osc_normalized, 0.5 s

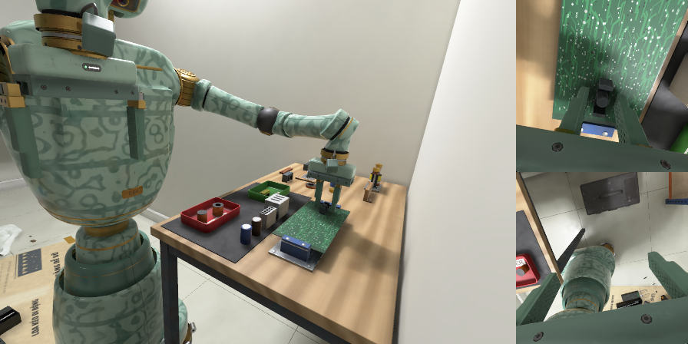R 426 -210 228, 0 0 -100, 0 -100 0, 110. L 616 265 52, -1 1 -100, -100 1 1, 33. Base. Camera 761 -361 316, -48 83 -29, 85 52 8

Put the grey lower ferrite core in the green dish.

[0.000, 0.000, 0.000, 0.000, 0.000, 0.000, -1.00, -0.005, 0.003, -0.013, 0.000, 0.000, 0.000, 0.89, 0.000, 0.000, 0.000]
